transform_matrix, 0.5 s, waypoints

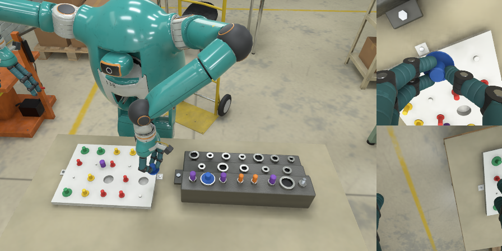R 340 -285 276, 0 0 -100, 0 100 0, 126, tips 0 -75 146, 12 74 147, -12 74 147. L 432 210 109, -3 2 -100, 96 -26 -4, 7, tips 0 13 145, 12 -11 146, -12 -12 146. Base. Camera 960 456 830, -71 -17 -69, -23 97 0
right matrix: -1.000 0.000 0.002 0.340 0.000 1.000 0.001 -0.285 -0.002 0.001 -1.000 0.276; gripper: 0.126; thumb: 0.000 -0.075 0.146; index: 0.012 0.074 0.147; middle: -0.012 0.074 0.147
left matrix: 0.263 0.964 -0.032 0.432 0.965 -0.263 0.019 0.210 0.010 -0.036 -0.999 0.109; gripper: 0.007; thumb: 0.000 0.013 0.145; index: 0.012 -0.011 0.146; middle: -0.012 -0.012 0.146
base: 0.000 0.000 0.000

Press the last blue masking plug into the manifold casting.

right matrix: -1.000 0.000 0.000 0.340 0.000 1.000 0.000 -0.284 0.000 0.000 -1.000 0.277
left matrix: 0.264 0.964 -0.036 0.416 0.964 -0.263 0.021 0.320 0.010 -0.040 -0.999 0.159; gripper: 0.000; thumb: 0.000 -0.003 0.137; index: 0.012 0.001 0.141; middle: -0.012 0.001 0.140
